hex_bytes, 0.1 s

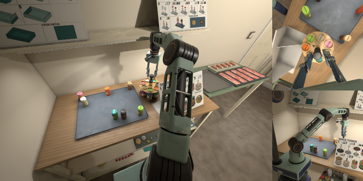R 125 478 702, 0 100 -1, -90 0 44, 43. Base. Head -20 43. Camera 1577, 0 68 73, 100 0 0

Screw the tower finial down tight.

8048037FF800800800AFA800800800800800
